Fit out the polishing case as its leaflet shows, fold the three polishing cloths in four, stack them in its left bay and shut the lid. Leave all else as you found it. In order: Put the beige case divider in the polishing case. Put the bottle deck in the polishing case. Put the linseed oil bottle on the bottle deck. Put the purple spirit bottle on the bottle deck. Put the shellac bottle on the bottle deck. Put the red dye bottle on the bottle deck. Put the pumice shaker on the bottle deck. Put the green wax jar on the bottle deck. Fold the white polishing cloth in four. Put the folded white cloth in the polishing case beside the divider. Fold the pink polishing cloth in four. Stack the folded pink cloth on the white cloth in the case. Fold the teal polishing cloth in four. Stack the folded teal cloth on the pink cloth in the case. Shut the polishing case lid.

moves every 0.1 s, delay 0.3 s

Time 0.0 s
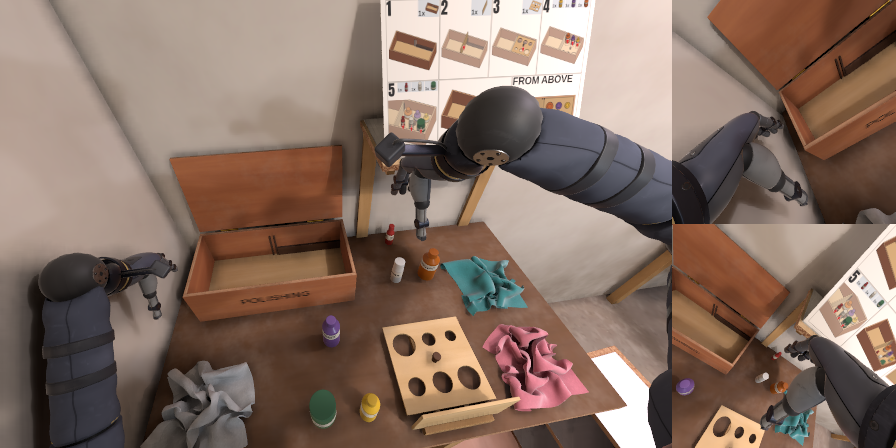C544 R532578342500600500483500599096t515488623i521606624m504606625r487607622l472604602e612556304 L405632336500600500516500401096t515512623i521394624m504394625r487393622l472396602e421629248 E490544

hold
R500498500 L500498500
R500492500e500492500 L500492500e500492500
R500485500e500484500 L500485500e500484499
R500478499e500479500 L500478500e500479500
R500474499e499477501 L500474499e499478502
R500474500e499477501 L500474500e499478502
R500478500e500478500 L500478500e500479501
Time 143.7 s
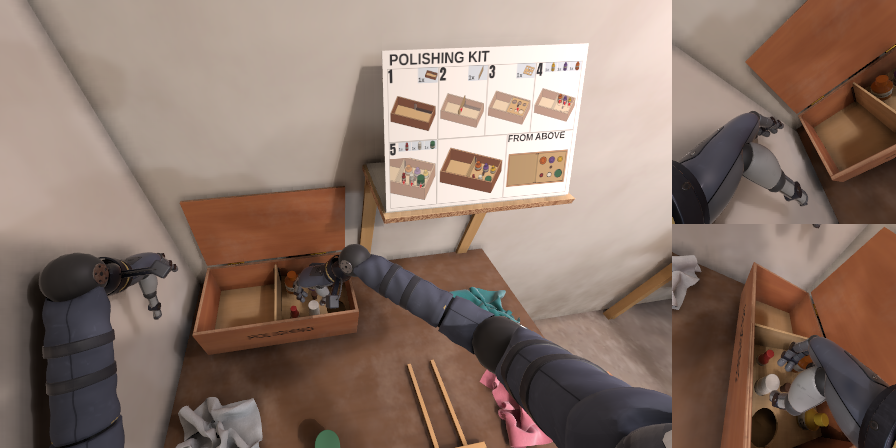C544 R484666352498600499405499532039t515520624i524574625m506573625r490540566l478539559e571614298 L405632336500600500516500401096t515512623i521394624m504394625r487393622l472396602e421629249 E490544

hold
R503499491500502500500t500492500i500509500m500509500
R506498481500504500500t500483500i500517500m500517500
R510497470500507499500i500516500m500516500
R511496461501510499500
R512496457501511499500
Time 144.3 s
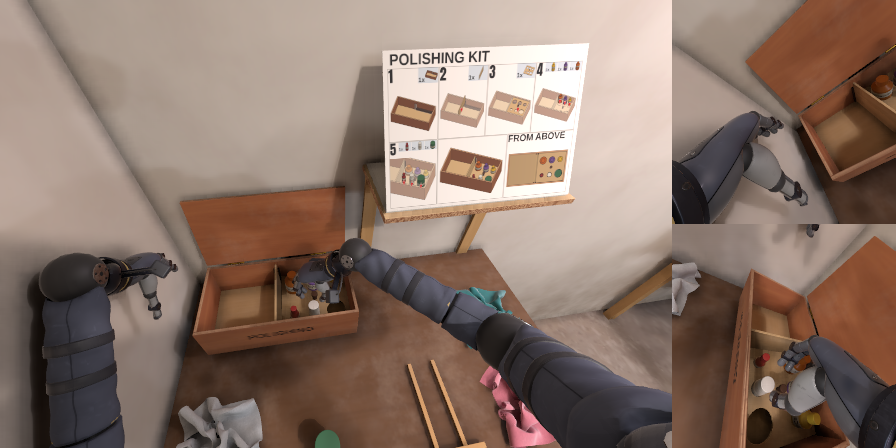C544 R485664349498600499406499534048t515516624i524579626m506579625r490540566l478539559e574615296 L405632336500600500516500401096t515512623i521394624m504394625r487393622l472396602e421629248 E490544

R512497457500511499500
R511499458500510499500
R509501457500508499500
R506503456500506499500
R504505456499505500500
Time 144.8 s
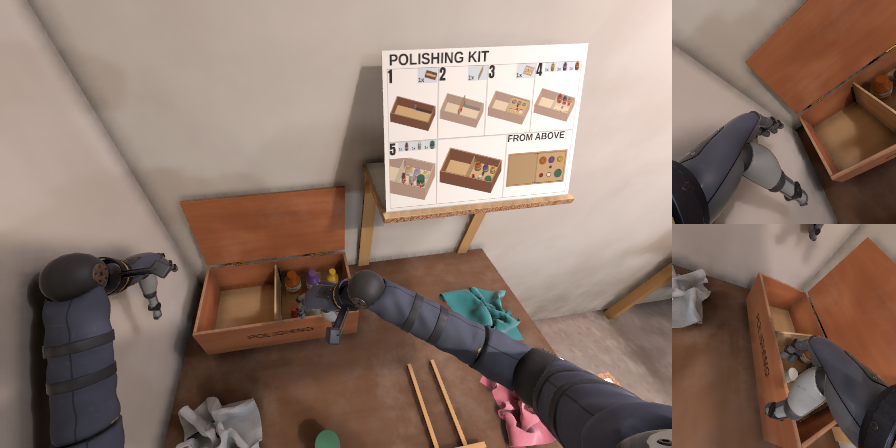C544 R491663329499600500414500551074t515503624i524591626m506591625r490540566l478539559e585621281 L405632336500600500516500401096t515512623i521394624m504394625r487393622l472396602e421629249 E490544

R503506456499504500500
R504506456500504500500
R504506456500505500500
R504507457500505499500
R503510458499503498500
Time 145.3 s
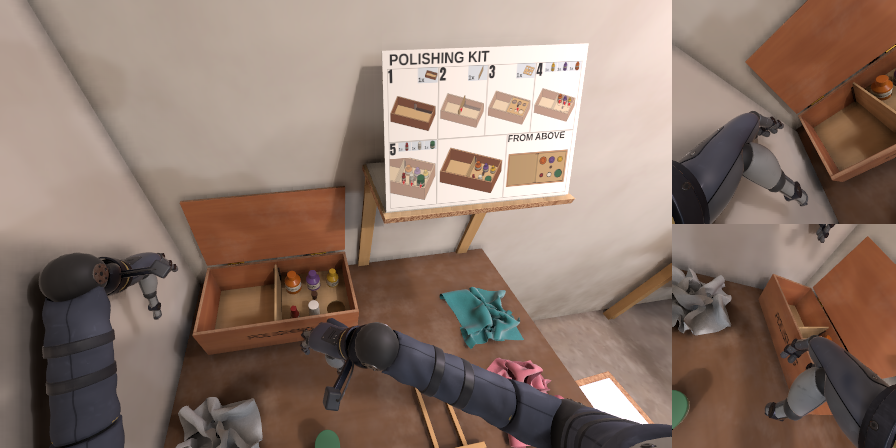C544 R494665305500600500420500560074t515503624i524591626m506591625r490540566l478539559e590626263 L405632336500600500516500401096t515512623i521394624m504394625r487393622l472396602e421629249 E490544

R502513459498502498500e502502473
R501514465498501497500e501501479
R501515472497500497500
R500513479497500498500
R500509485498500498500
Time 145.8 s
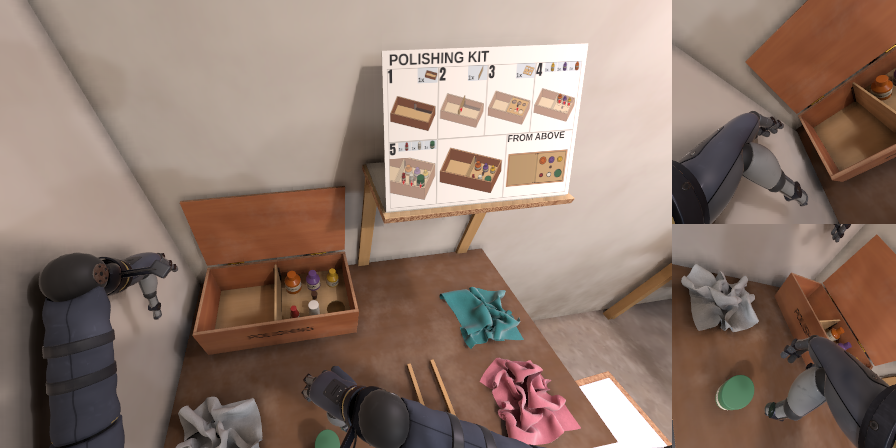C544 R496670283502600498424502565074t515503624i524591626m506591625r490540566l478539559e592627247 L405632336500600500516500401096t515512623i521394624m504394625r487393622l472396602e421629249 E490544

R500504492
R500501497
hold
hold
hold
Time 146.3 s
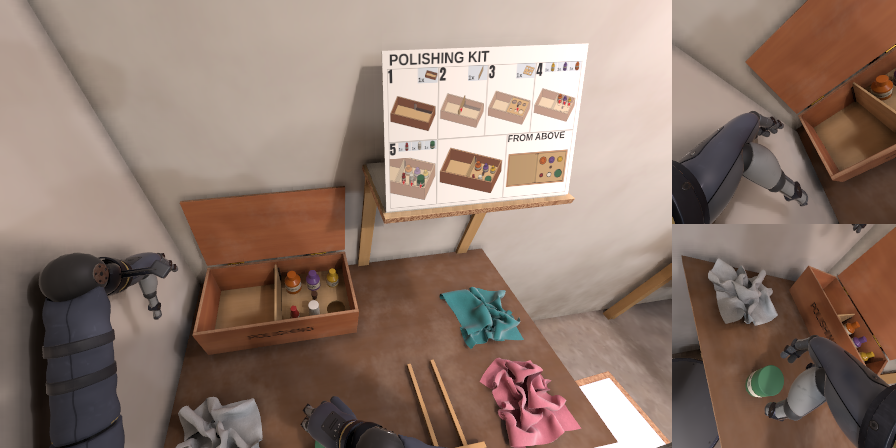C544 R496675274506600495424507565074t515503624i524591626m506591625r490540566l478539559e591628243 L405632336500600500516500401096t515512623i521394624m504394625r487393622l472396602e421629249 E490544

R500503500t501502500m500499500
R500506500t501508500i500497500m500496500r500500499l501500499
R500508500t500502500i500499500m500499500r500501500l501500500
R500510500t500508500i500495500m500495500r500500499l500500499
R500512499t500498500i500499500m500499500r500500501l500500501
R500512499i500499500
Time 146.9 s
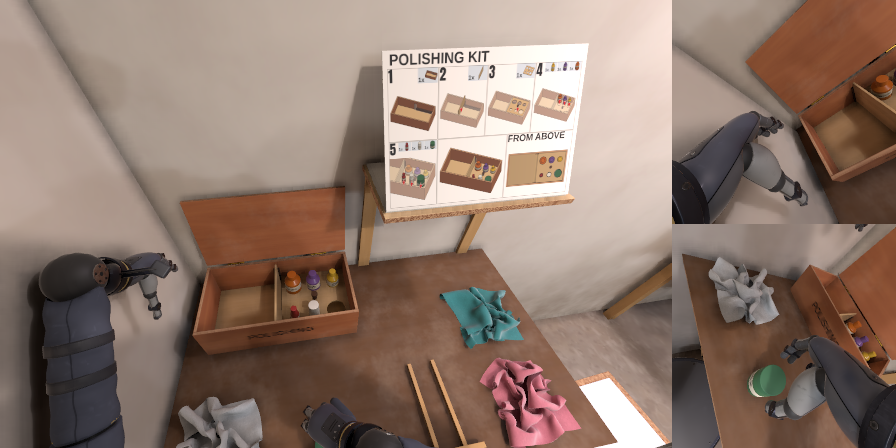C544 R496677274505600495424507565067t515507624i524590626m506589625r490540565l479539559e591628243 L405632336500600500516500401096t515512623i521394624m504394625r487393622l472396602e421629248 E490544

R500511500
R499509500
R500507500
R500504500
R500502500
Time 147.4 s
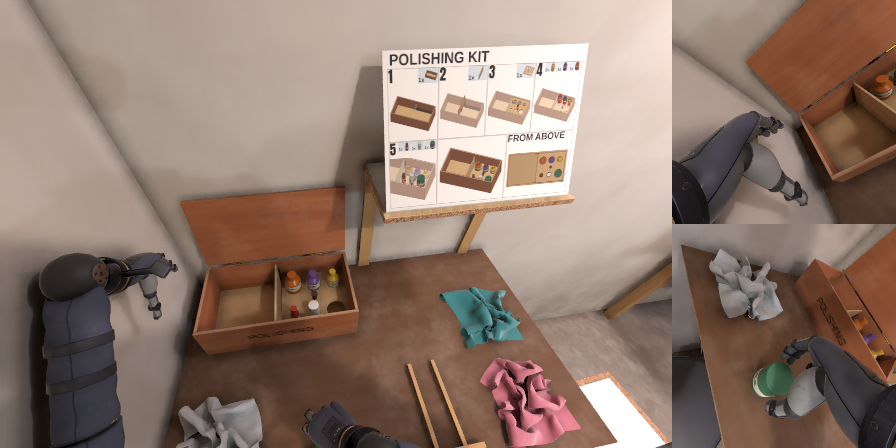C544 R496683274506600495424507565067t515506624i524588626m506588625r490540566l479539560e590628242 L405632336500600500516500401096t515512623i521394624m504394625r487393622l472396602e421629249 E490544

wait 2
Rt500504500i500496500m500496500
Rt500505500m500495500
Rt500505500i500496500m500495500
Rt500505500i500495500m500495500
Rt500504500m500495500
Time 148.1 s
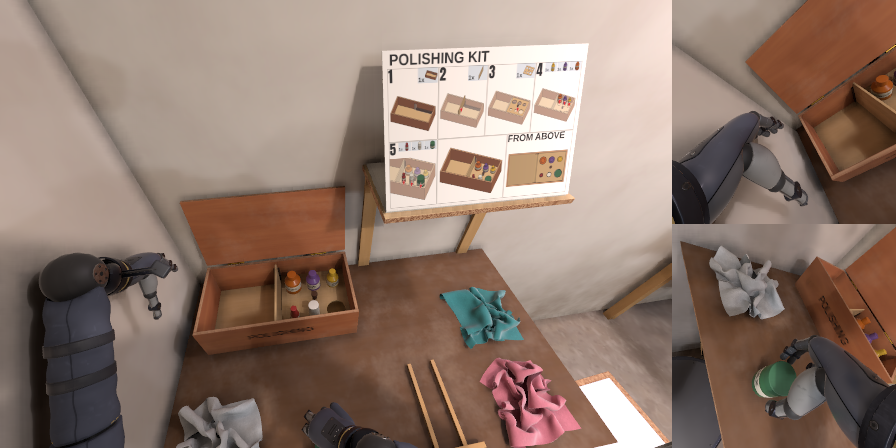C544 R496684274505600495424507565063t515507624i524586626m506586625r490540566l479539560e590628242 L405632336500600500516500401096t515512623i521394624m504394625r487393622l472396602e421629248 E490544

Rt500504500i500495500m500495500
Rt500504500i500495500m500495500
Rt500504500i500495500m500501500
Rt500499500i500498500
Rt500509499i499496499m500495499r500500499l500500499
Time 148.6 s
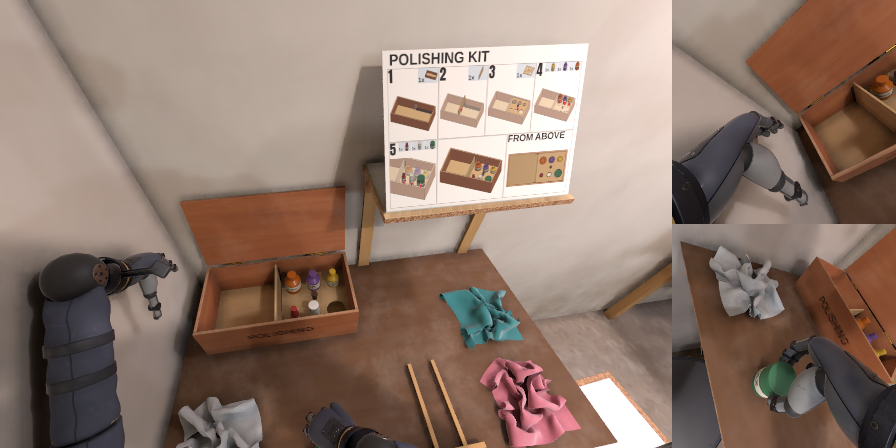C544 R496684274505600495424507565049t515514624i524578626m506578625r490540566l479539560e590628242 L405632336500600500516500401096t515512623i521394624m504394625r487393622l472396602e421629248 E490544

Rt501519497i499491499m500490498r500500497l500500497
Rt502527494i499487498m500487497
Rr500500497l501500497
Rt502527494i499486497m500487497r500500497l501501498
Rr500500497l501501498
Rr500500497l500500498
hold
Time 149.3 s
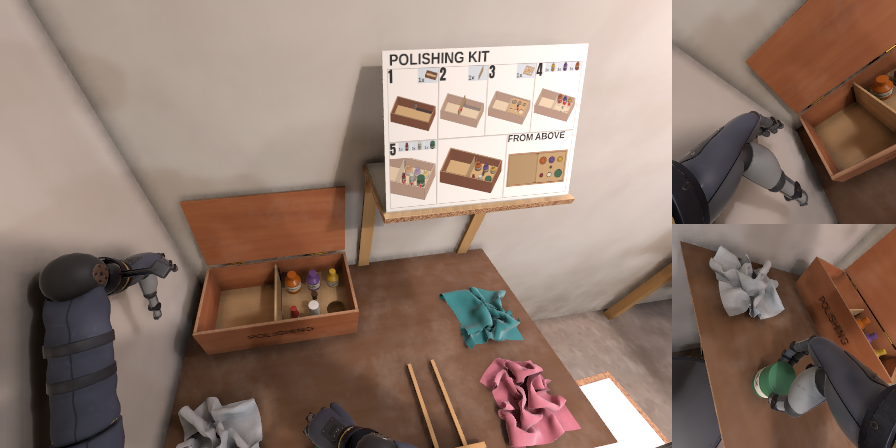C544 R496684274505600495424507565046t515516624i524577625m506577625r490540563l479540556e590628242 L405632336500600500516500401096t515512623i521394624m504394625r487393622l472396602e421629248 E490544

R500499500r500501497l500500498
R500493500
R500485502
R501477509500501500500r499501498l500501498
R502473517500503500500
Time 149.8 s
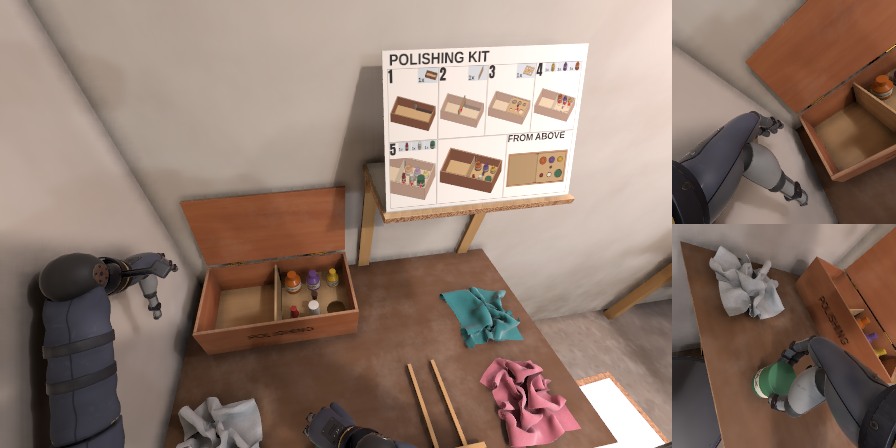C544 R496683274505600495424507565045t515516624i524576625m507577625r490541558l479540553e590628242 L405632336500600500516500401096t515512623i521394624m504394625r487393622l472396602e421629248 E490544

R503475524500505500500
R504478528500505500500r500502499
R504480530500505500500e497501519
R504480530500506500500e496501520
R505480530500506500500
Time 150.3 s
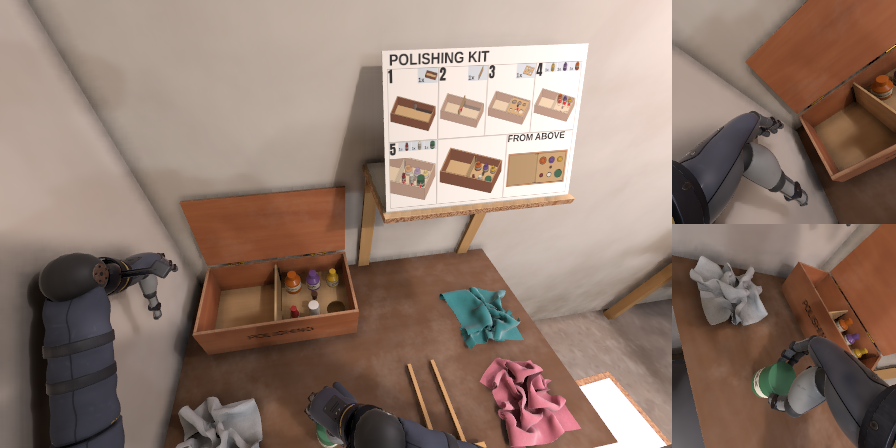C544 R497670284505600495428507569045t515516624i525576625m507577625r490542556l478541551e590628247 L405632336500600500516500401096t515512623i521394624m504394625r487393622l472396602e421629248 E490544

R505480529500506500500
R504480529500506499500
R504481530500506500500
R504482531500507500500
R503484532501508500500
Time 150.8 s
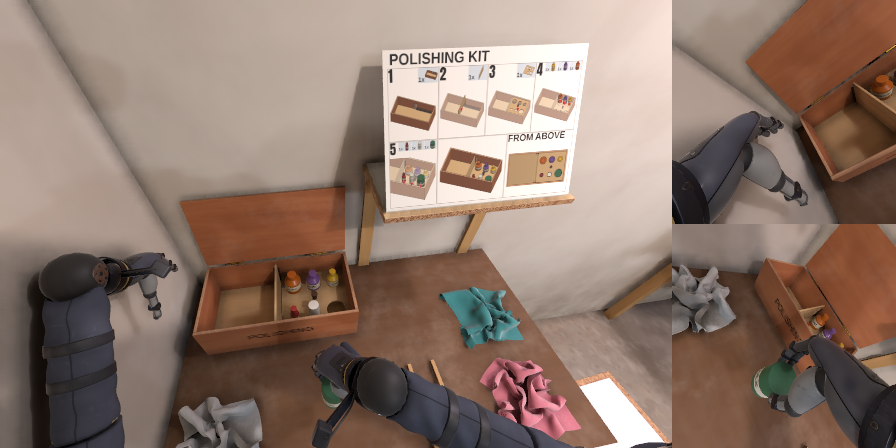C544 R500660300505600494436508577045t515516624i524576625m507577625r490543556l478541551e587628257 L405632336500600500516500401096t515512623i521394624m504394625r487393622l472396602e421629249 E490544

R502486533501508500500
R502487533500509500500t504527494l500501500
R502487533500510500500
R501487533500509500500
R501489534500508499500
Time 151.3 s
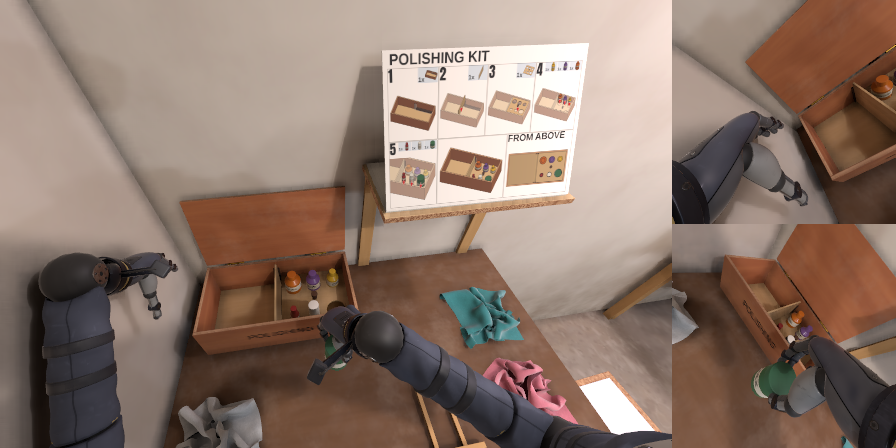C544 R501652317504600494448507585045t515516624i525576625m507577625r490543556l478542551e581629266 L405632336500600500516500401096t515512623i521394624m504394625r487393622l472396602e421629249 E490544

R500492535501506499500
R500496535501505500500
R499499535
R498500535500502500500
R498501534500502500500
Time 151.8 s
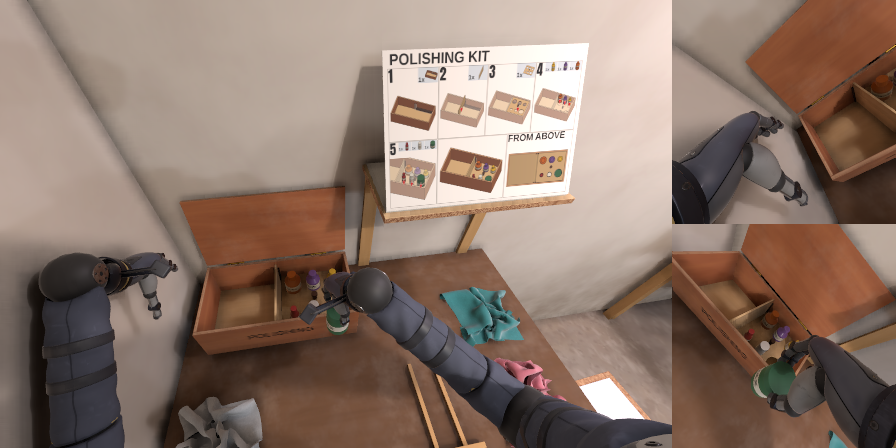C544 R502647335503600493460507591045t517516624i525576625m507576625r490543556l478542551e573627277 L405632336500600500516500401096t515512623i521394624m504394625r487393622l472396602e421629248 E490544

R498508531501499500500
R499515527501495500500
R500518518501491501500t501527494i498486498
R501517510501489501500
R501514504500488500500
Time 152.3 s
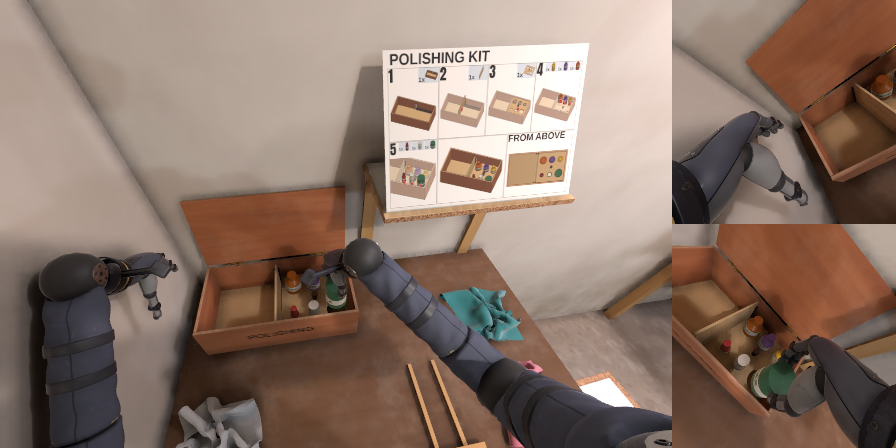C544 R501651353504600493459508591045t517516624i525576625m507576625r490543556l478542551e569624285 L405632336500600500516500401096t515512623i521394624m504394625r487393622l472396602e421629248 E490544

R500511501500487500500
R500509499500487500500
R500509499500488500500
R500510499500488500500
R500511499500488501500
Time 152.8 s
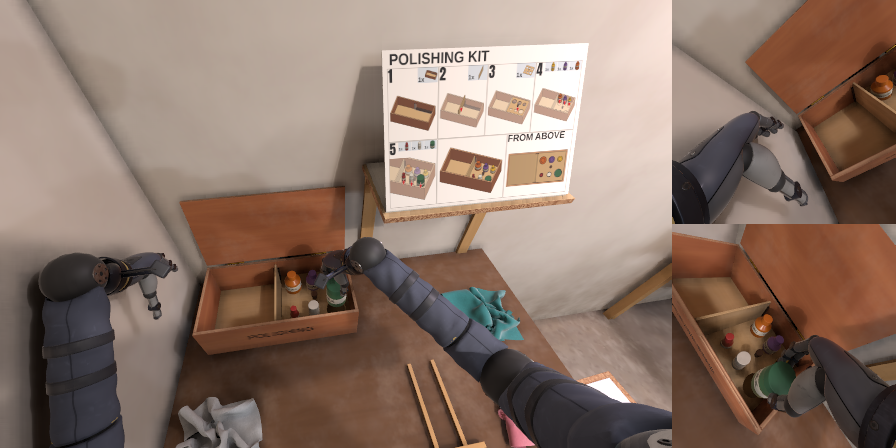C544 R501659356505600494440508579045t516516624i524576626m507576625r490543556l478542551e572622287 L405632336500600500516500401096t515512623i521394624m504394625r487393622l472396602e421629248 E490544

R500513500500490501500
R501515500500492500500
R500514499500495500500
R500511499
R500507499
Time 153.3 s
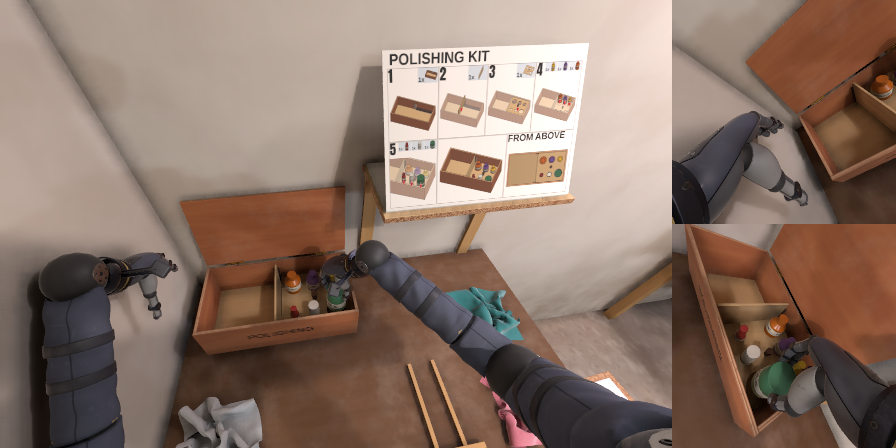C544 R501665356506600495425508566045t516516624i524576626m507576625r490543556l478542551e574621288 L405632336500600500516500401096t515512623i521394624m504394625r487393622l472396602e421629248 E490544

R500502500
hold
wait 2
R500500499501500500500
R500501499502500500500
R500502498502500500500
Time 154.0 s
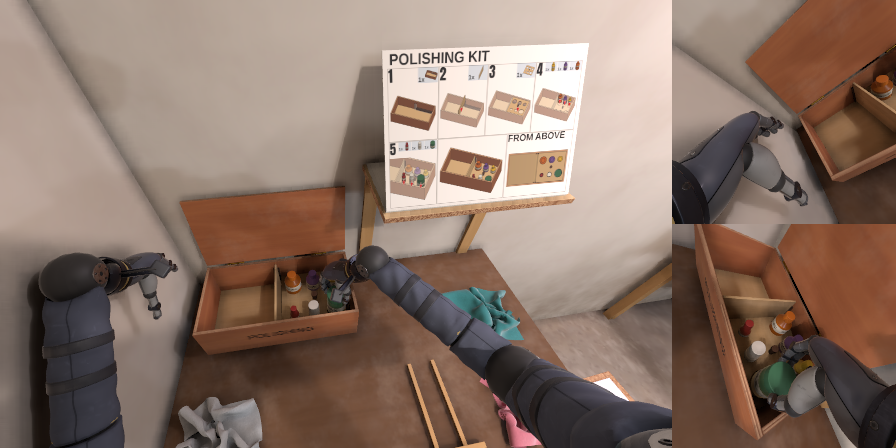C544 R501669356505600495424507565045t516516624i524576626m507576625r490543556l478542551e574621288 L405632336500600500516500401096t515512623i521394624m504394625r487393622l472396602e421629248 E490544

R500502498502500500500
R500501499503500500500
R500501499
R500501499501500500500
hold
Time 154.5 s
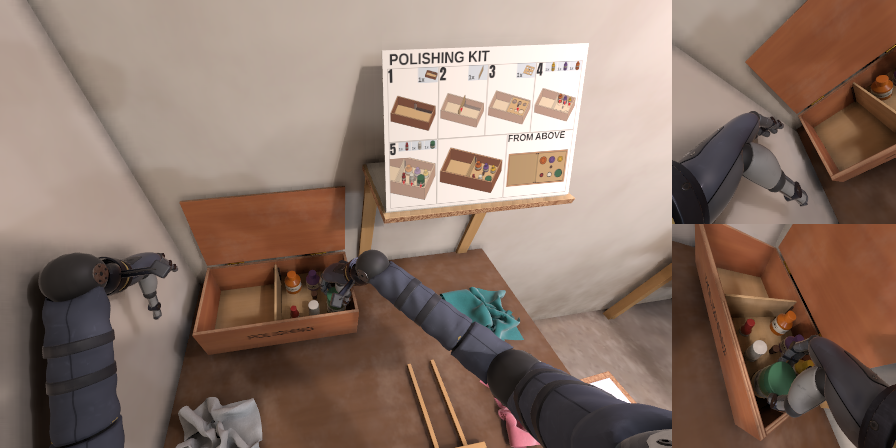C544 R501670355505600499424505565045t516516624i524576626m507576625r490543556l478542551e574622286 L405632336500600500516500401096t515512623i521394624m504394625r487393622l472396602e421629248 E490544

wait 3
R500500500
R500501500
R500501500
R500502500
R500503500
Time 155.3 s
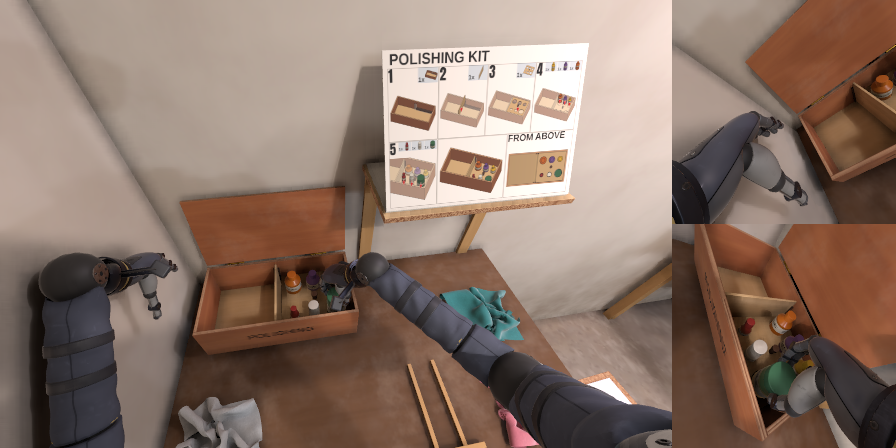C544 R501670355506600500424504565045t516516624i524576626m507576625r490543556l478542551e575622285 L405632336500600500516500401096t515512623i521394624m504394625r487393622l472396602e421629248 E490544

R500503499
R500502499
R500502500
R500502500
hold
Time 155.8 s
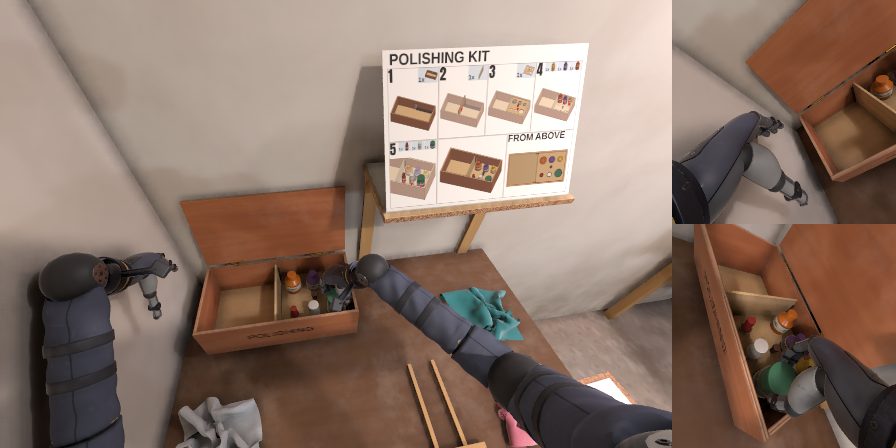C544 R501672355505600500424504565045t516516624i524576626m507576625r490543556l478542551e574623285 L405632336500600500516500401096t515512623i521394624m504394625r487393622l472396602e421629248 E490544

R500501500
hold
hold
hold
hold
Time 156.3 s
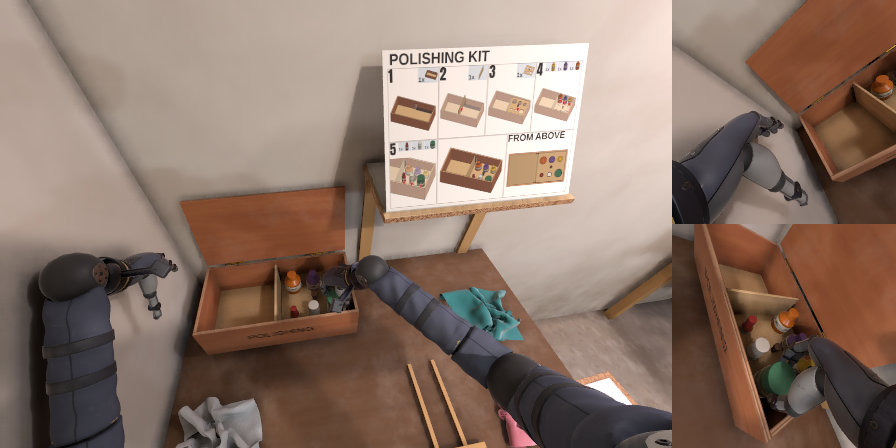C544 R501673355506600500424504565045t516516624i524576626m507576625r490543556l478542551e574623285 L405632336500600500516500401096t515512623i521394624m504394625r487393622l472396602e421629248 E490544

R500501500
R500503500
R499506499
R499507499
R500507499
R500507500
R500507500
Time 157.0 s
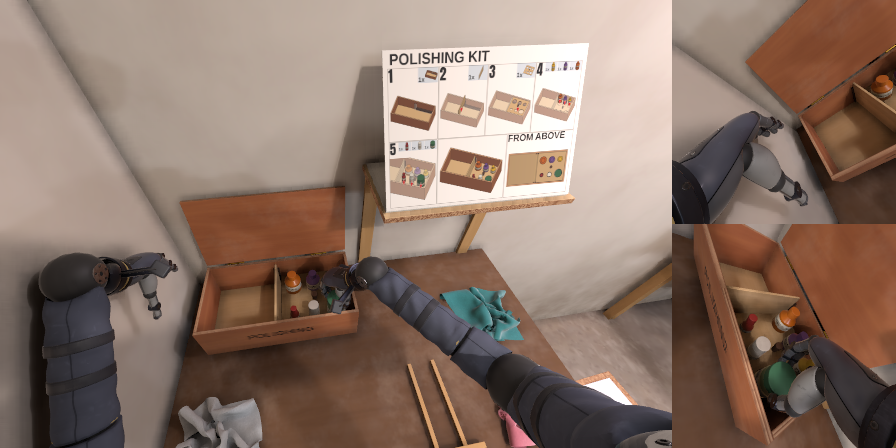C544 R500675355505600500424504565045t516516624i524576626m507576625r490543556l478542551e573623285 L405632336500600500516500401096t515512623i521394624m504394625r487393622l472396602e421629248 E490544

R500507500
R500507499
R500505499
R500503500
R500502500
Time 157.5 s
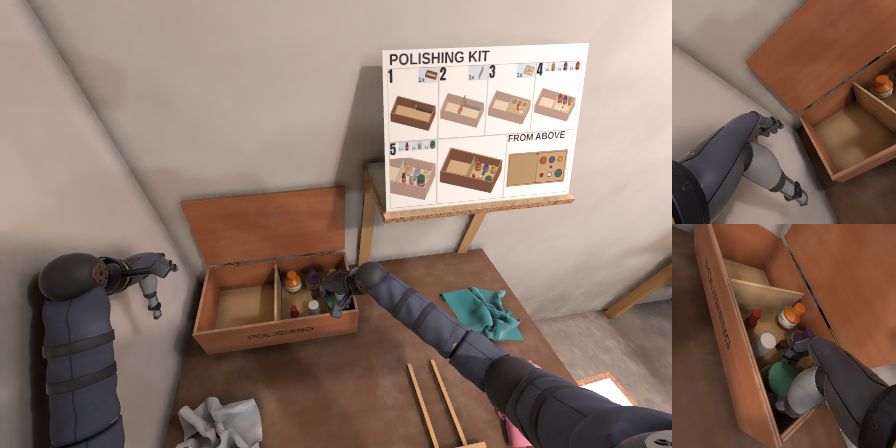C544 R500679355506600500424504565045t516516624i524576626m507576625r490543556l478542551e573624284 L405632336500600500516500401096t515512623i521394624m504394625r487393622l472396602e421629248 E490544

R500501500
hold
hold
hold
R500500500t501514498i499493499m500493498
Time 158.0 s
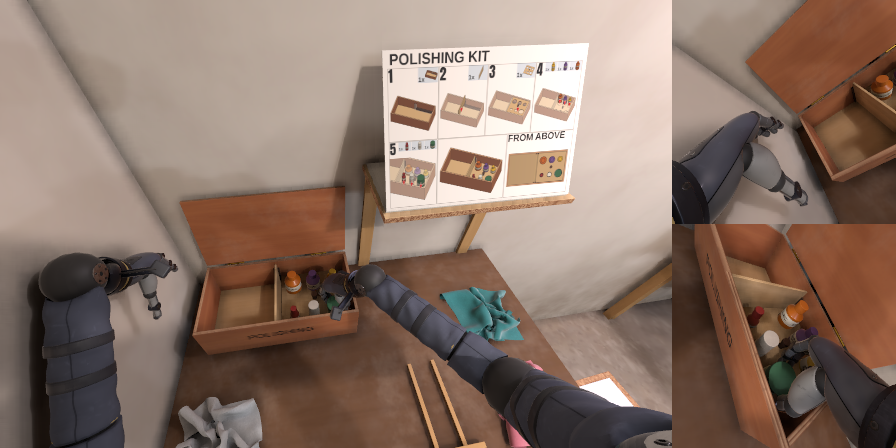C544 R500681355506600500424504565045t516516624i524576626m507576625r490543556l478542551e572624284 L405632336500600500516500401096t515512623i521394624m504394625r487393622l472396602e421629248 E490544

Rt501500500i500499500m500499500
R500500500t500499500i500502500m500501500
Rt500498500i500503500m500503500
Rt500497500i500504500m500504500
Rt500496500i500505500m500505500r500499502l500499501
Rt499497500m500503500r500496504l501498505
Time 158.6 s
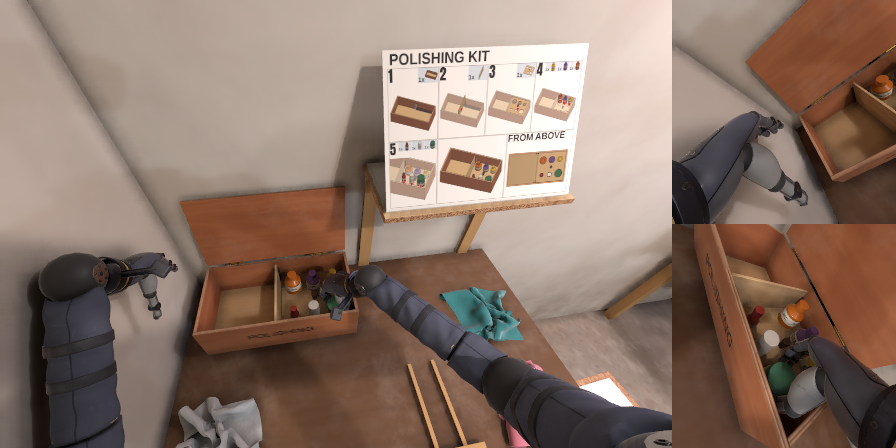C544 R500681355505600500424504565050t516513624i524578626m507579625r490543556l478542551e572624284 L405632336500600500516500401096t515512623i521394624m504394625r487393622l472396602e421629248 E490544

Rt499499500i499502500r500499505l500499503
Rr500499503l501498505
Rr500501504l501499504
Rt500501500
Rr500501503
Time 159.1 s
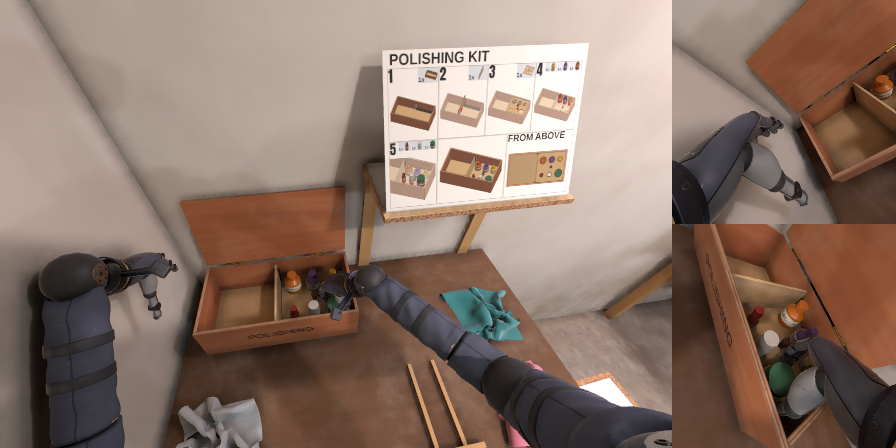C544 R500681355505600500424504565058t515510624i524583626m507583625r490541561l478540555e572624284 L405632336500600500516500401096t515512623i521394624m504394625r487393622l472396602e421629248 E490544

Rr500500502l500500502
hold
Rr500499501
Rr500499501
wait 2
R500492500
R500482500
R499471501e507494507
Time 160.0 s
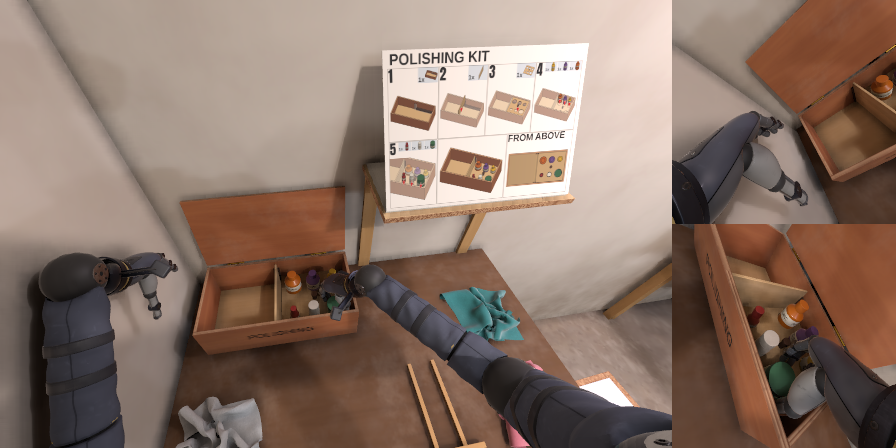C544 R500681355505600500424504565057t515511625i523583626m507583625r490540566l479539560e572624284 L405632336500600500516500401096t515512623i521394624m504394625r487393622l472396602e421629249 E490544

R499466500
R502467493500503501500
R507473485500507501500
R511482476500510502500
R515488471500512502500
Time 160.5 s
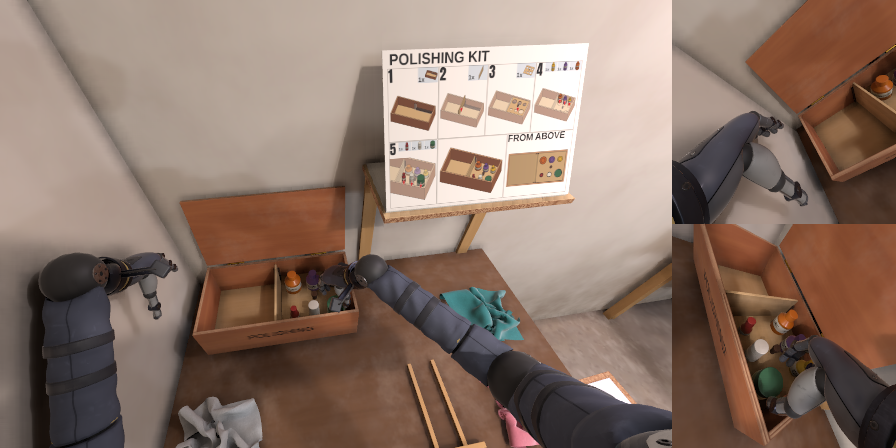C544 R500669355505600500424504565057t515511625i523583626m507583625r490540566l479539560e576622286 L405632336500600500516500401096t515512623i521394624m504394625r487393622l472396602e421629248 E490544

R516492468500513502500
R517493469500513502500
R521494471499511502500
R527495474499510501500
R529496475500509500500
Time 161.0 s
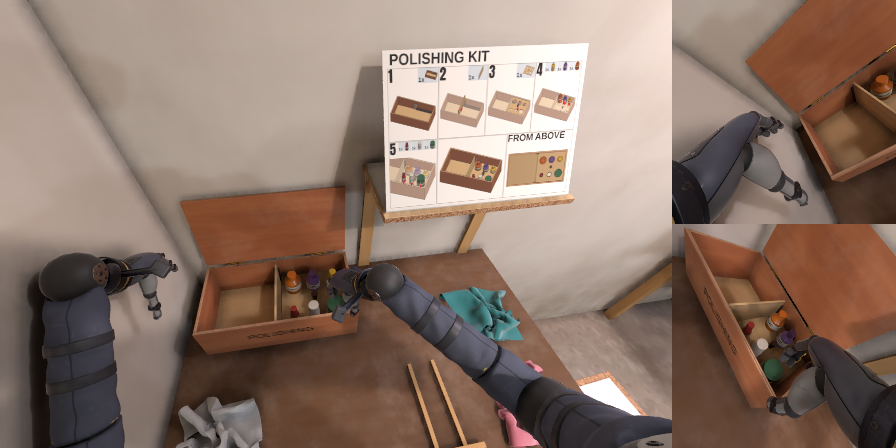C544 R507660341501600500439500580057t515511625i523583626m507583625r490540566l479539560e584626272 L405632336500600500516500401096t515512623i521394624m504394625r487393622l472396602e421629249 E490544

R530496476500509499500
R530496476500509499500
R529496476500508500500
R526496479499507500500
R522497483499506500500
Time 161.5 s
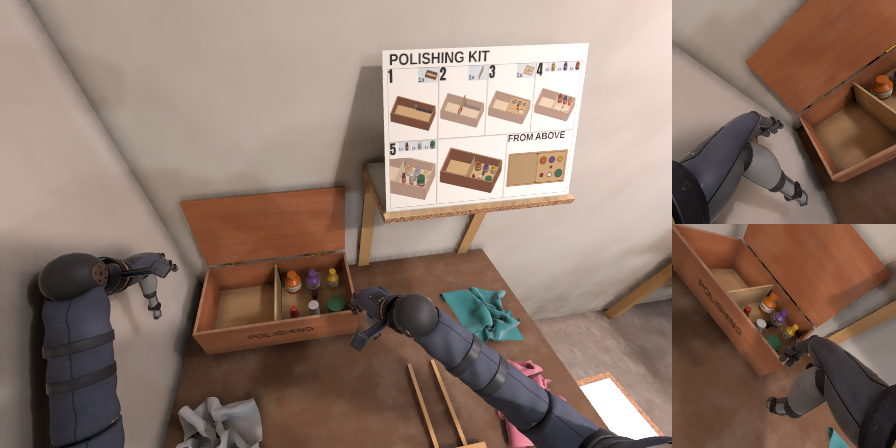C544 R521657327500600500455500589057t515511625i523583626m507583625r490540566l479539560e597624255 L405632336500600500516500401096t515512623i521394624m504394625r487393622l472396602e420629249 E490544

R517498487500505499500
R512499490500503499500
R506499495
R502500499500501500500
R500500500
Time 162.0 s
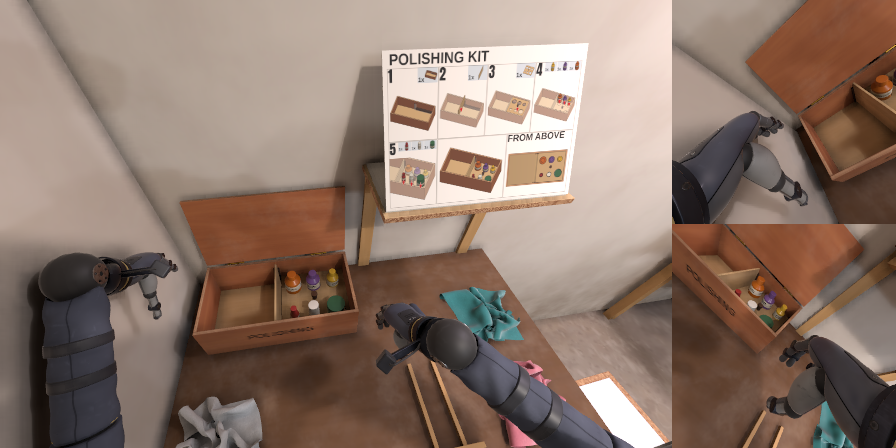C544 R533656318500600500466500594057t515511625i523583626m507583625r490540566l479539560e605619245 L405632336500600500516500401096t515512623i521394624m504394625r487393622l472396602e420629249 E490544

hold
hold
E502509
E506532
E510560
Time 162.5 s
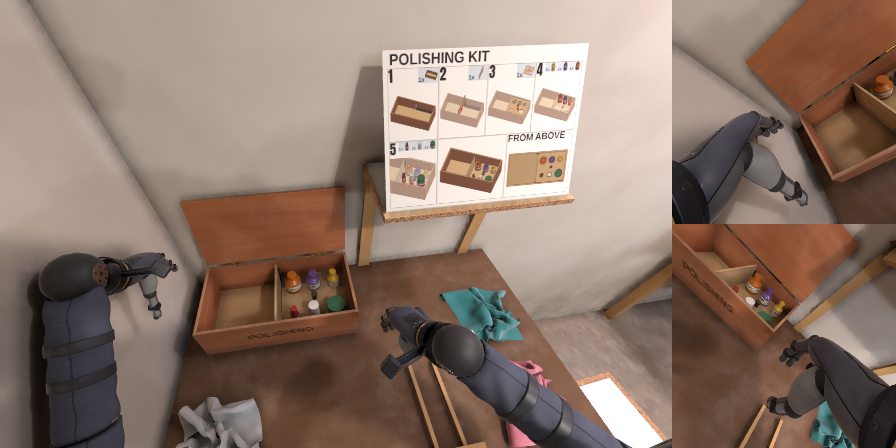C544 R535656317500600500467500594057t515511625i523583626m507583625r490540566l479539560e606619244 L405632336500600500516500401096t515512623i521394624m504394625r487393622l472396602e421629249 E490544

E514579
E513576
E509552
hold
hold
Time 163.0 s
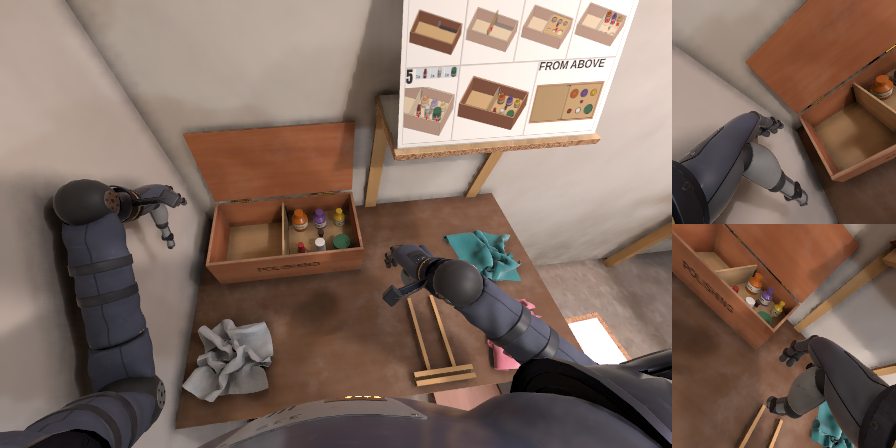C560 R539651319500600500472500596057t515511625i523583626m507583625r490540566l479539560e606614243 L411627345500600500511500401096t515512623i521394624m504394625r487393622l472396602e422624257 E493560

hold
hold
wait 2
L505501498
L510503496
L516504494e501503491
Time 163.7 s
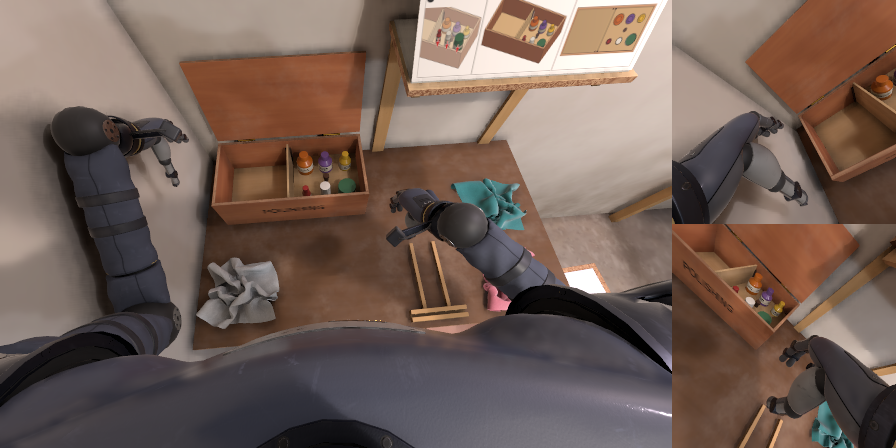C566 R540649320500600500473500596057t515511625i523583626m507583625r490540566l479539560e606612243 L412625348500600500510500400096t515512623i521394624m504394625r487393622l472396602e422623259 E494566

L521505493e496502488
L523507492e500503488
L522507492
L520506493
L517505494e501502493
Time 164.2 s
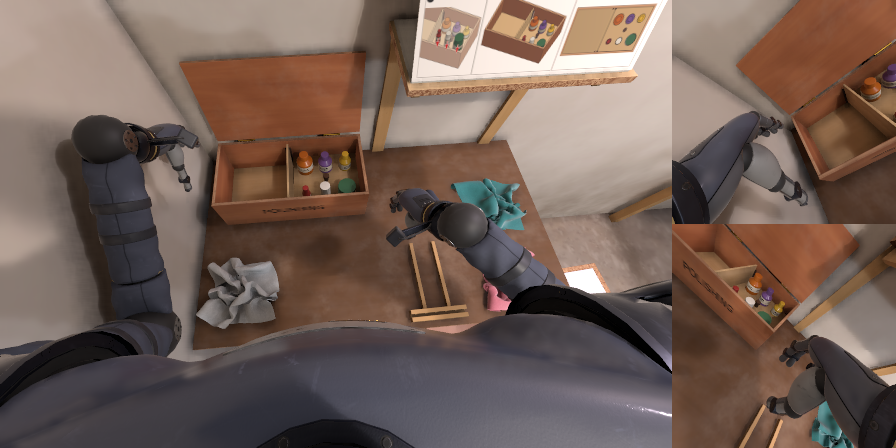C566 R540649320500600500473500596057t515511625i523583626m507583625r490540566l479539560e606612243 L421628344500600500510500400096t515512623i521394624m504394625r487393622l472396602e423624255 E494566

L513503496e494500494
L508502497e493499496
L504502498e496499498
hold
hold
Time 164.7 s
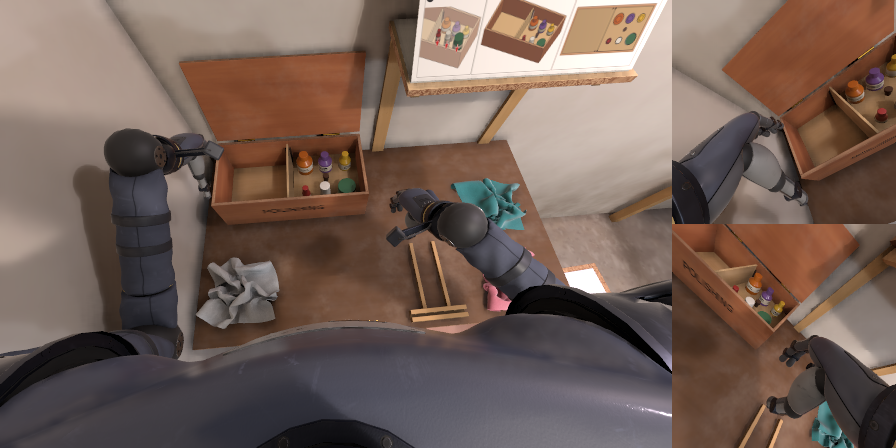C566 R540649320500600500473500596057t515511625i523583626m507583625r490540566l479539560e606612243 L429630342500600500510500400096t515512623i521394624m504394625r487393622l472396602e423625251 E494566

hold
B498500500
B489500500
B477500499
B465500499
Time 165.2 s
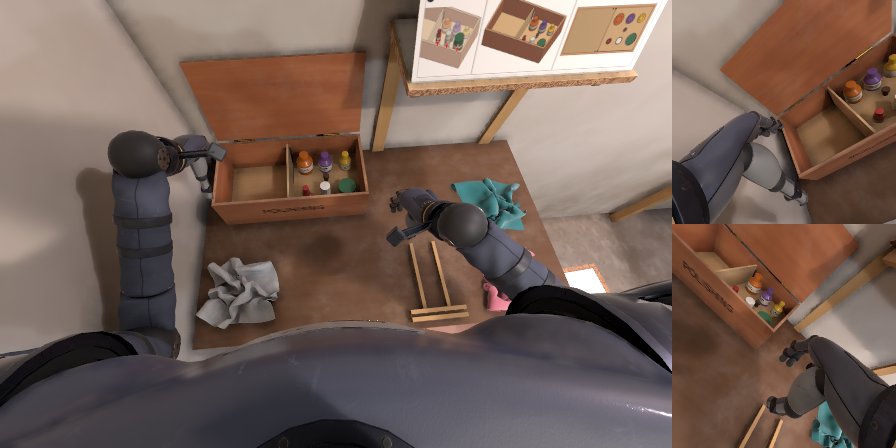C566 R540649320500600500473500596057t515511625i523583626m507583625r490540566l479539560e606612243 L430631341500600500510500400096t515512623i521394624m504394625r487393622l472396602e422625251 E494566

B455500498
B446500498
B440500498
B436500499
B434500499
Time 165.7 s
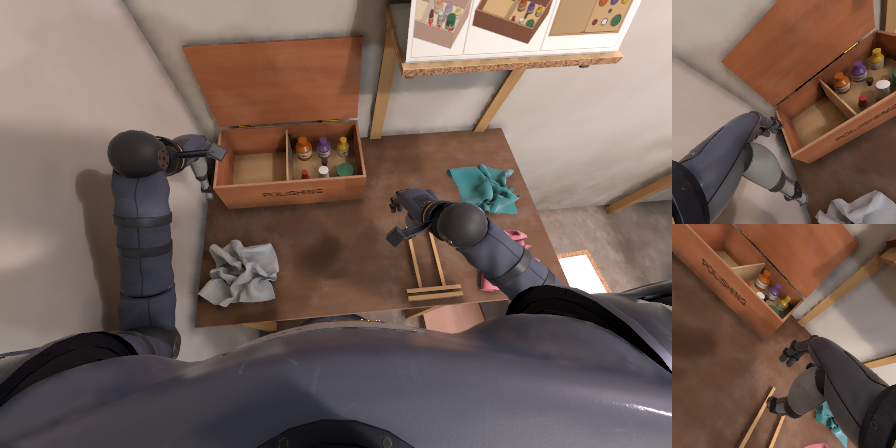C566 R540649320500600500473500596057t515511625i523583626m507583625r490540566l479539560e606612243 L430630341500600500510500400096t515512623i521394624m504394625r487393622l472396602e422625251 E494566

B435500498
B438500498
B443500499
B450500499
B460500499
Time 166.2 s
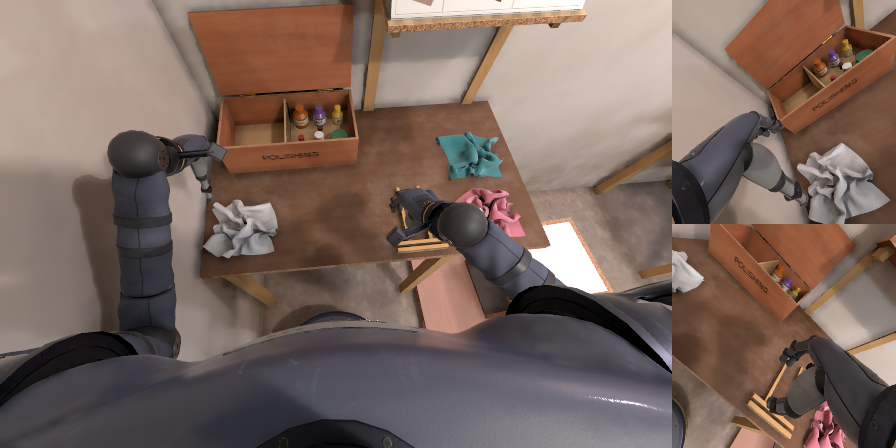C565 R540649320500600500473500596057t515511625i523583626m507583625r490540566l479539560e606612244 L430630342500600500510500400096t515512623i521394624m504394625r487393622l472396602e422625252 E494566

B471500499
B483500500
B495500499
B502500492
B506500480
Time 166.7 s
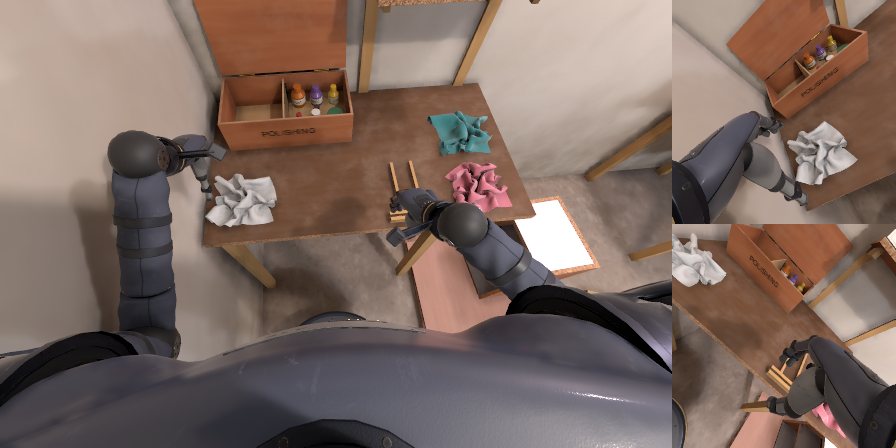C565 R540649321500600501473499596057t515511625i523583626m507583625r490540566l479539560e606612244 L430630342500600501510501400096t515512623i521394624m504394625r487393622l472396602e422625252 E494566

B508500466
B511500454
R502500499 L502499500 B513500444
L502500501 B515499436
B516499429
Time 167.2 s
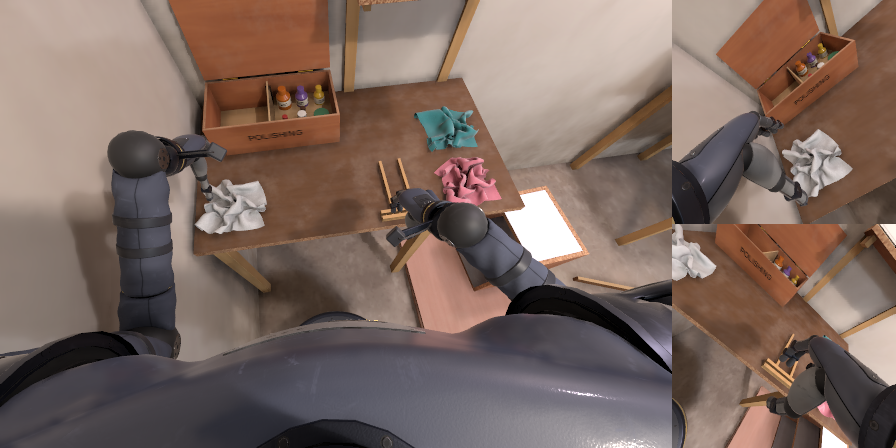C566 R540649320500600500473500596057t515511625i523583626m507583625r490540566l479539560e606612243 L430630342500600500510500400096t515512623i521394624m504394625r487393622l472396602e423625251 E494566

B517499426
B518499424
R501499499 B518499423
B518499424
B517499429
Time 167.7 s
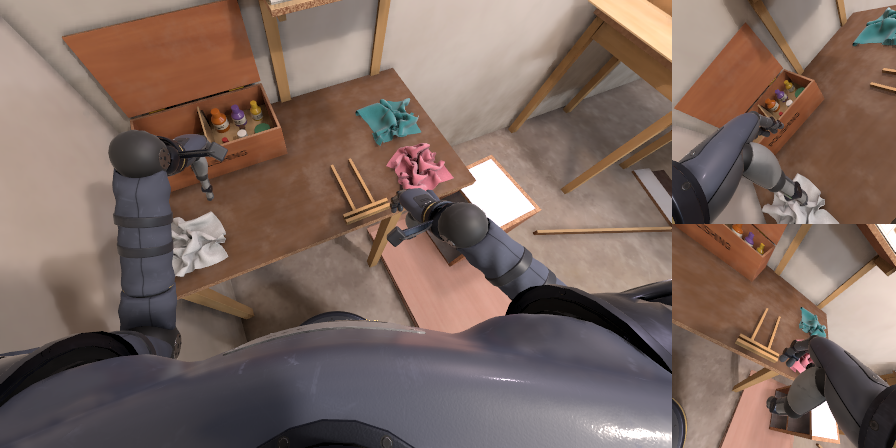C566 R540649320500600500473500596057t515511625i523583626m507583625r490540566l479539560e607612243 L430631342500600500510500400096t515512623i521394624m504394625r487393622l472396602e423625251 E494566

B515499436
B512499444
B510499454
B508500465
R499500499 B506500478
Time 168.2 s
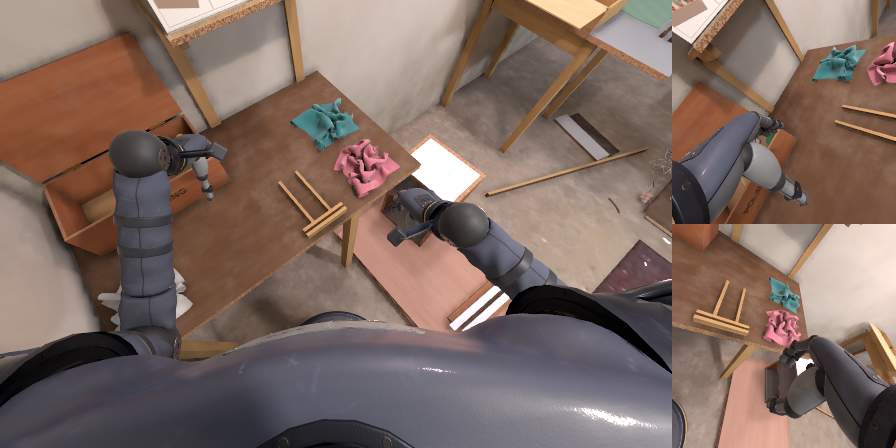C566 R540649320500600500473500596057t515511625i523583626m507583625r490540566l479539560e607612242 L430631341500600500510500400096t515512623i521394624m504394625r487393622l472396602e423625251 E494566

L498500499 B503500490
R498500500 B509500498
B523500501
B537500502
B544500502
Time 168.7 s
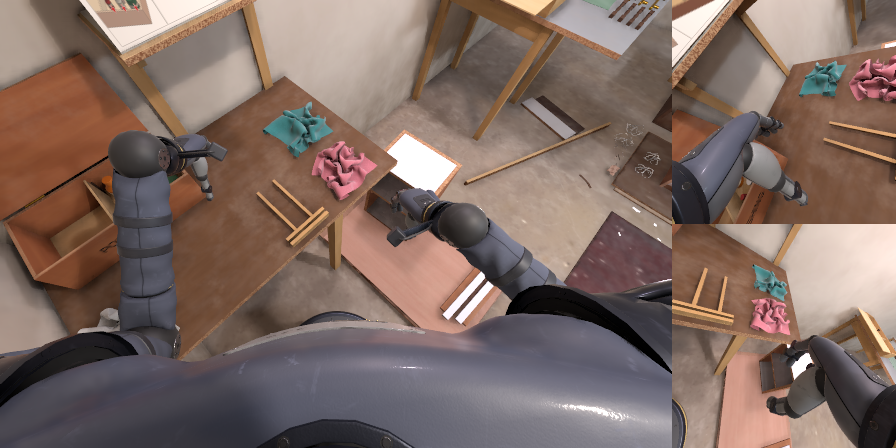C565 R540649320500600500473500596057t515511625i523583626m507583625r490540566l479539560e606612243 L430630342500600500510500400096t515512623i521394624m504394625r487393622l472396602e422625252 E494566

B543500501
B532500501
B516500501
B505500505
B502500515
